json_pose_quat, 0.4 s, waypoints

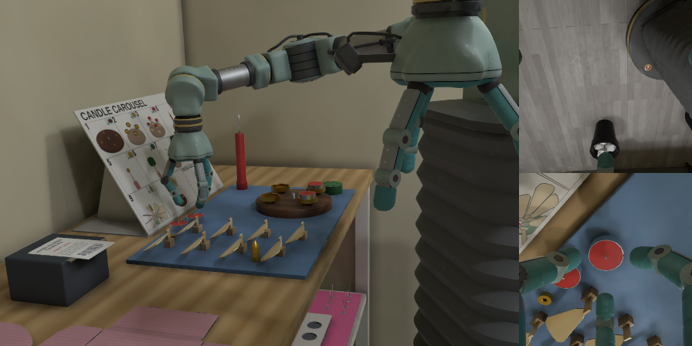R 572 -410 63, 0 0 -100, -98 17 0, 49, tips 0 -32 147, 28 16 147, -28 16 147. L 348 289 255, 0 0 -100, 0 -100 0, 142, tips 0 82 147, 71 -41 147, -71 -41 147. Base. Camera 590 781 389, -13 -96 -23, -99 15 -4
{"right": {"position": [0.572, -0.410, 0.063], "rotation": [0.002, 0.643, -0.766, 0.000], "gripper": 0.049, "thumb": [0.000, -0.032, 0.147], "index": [0.028, 0.016, 0.147], "middle": [-0.028, 0.016, 0.147]}, "left": {"position": [0.348, 0.289, 0.255], "rotation": [0.001, 1.000, 0.000, -0.001], "gripper": 0.142, "thumb": [0.000, 0.082, 0.147], "index": [0.071, -0.041, 0.147], "middle": [-0.071, -0.041, 0.147]}, "base": [0.000, 0.000, 0.000]}

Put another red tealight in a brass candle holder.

{"right": {"position": [0.571, -0.411, 0.028], "index": [0.027, 0.015, 0.147]}, "left": {"position": [0.347, 0.289, 0.255]}}
